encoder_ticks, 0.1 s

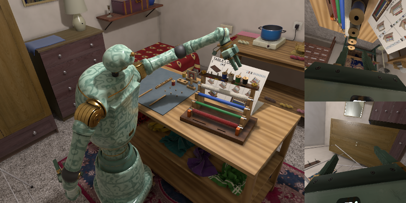R joints 2 35 -107 49 -83 107 -147, -229 -271 667, -79 45 41, -14 52 -84, 110. L joints 117 54 -73 64 119 -101 29, 668 432 1143, 56 -14 -82, 23 97 0, 42. Torso joints 230. Base. Camera 798 -874 1767, -40 73 -56, 90 44 -7
2076,2445,835,2601,1102,3263,380,110,3384,2662,1212,2781,3398,896,2375,42,230,0,0,2048

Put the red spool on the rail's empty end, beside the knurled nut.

2076,2445,835,2600,1102,3264,380,110,3376,2782,1225,2914,3449,864,2389,42,230,0,0,2048
